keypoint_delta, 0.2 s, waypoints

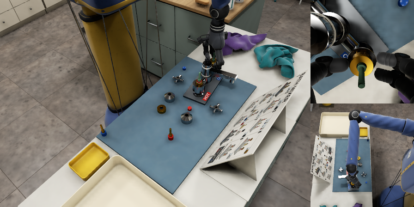R 215 794 956, 0 100 0, -21 0 98, 43, tips 0 -34 159, 15 32 160, -15 32 160. Camera 885, -5 74 67, 100 7 0

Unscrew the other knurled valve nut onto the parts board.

R500500500498500511502500491t500506500i500495500m500495500
